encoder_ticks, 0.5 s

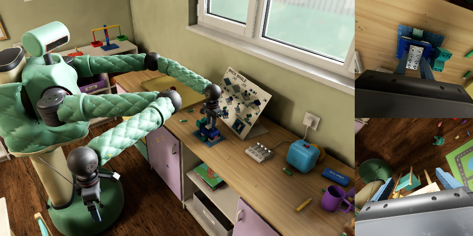R joints 95 13 77 123 80 97 43, 259 -764 958, 0 0 -100, 0 -100 0, 110. L joints 91 -3 -93 62 92 -87 -94, 861 -268 821, 0 0 -100, -36 93 0, 31. Torso joints 505. Camera 420 -1374 1712, 18 79 -58, 97 -24 -3
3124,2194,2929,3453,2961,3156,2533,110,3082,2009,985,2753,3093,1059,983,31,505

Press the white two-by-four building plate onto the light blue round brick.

3123,2193,2930,3452,2962,3155,2535,110,3073,2008,983,2749,3087,1064,981,21,505
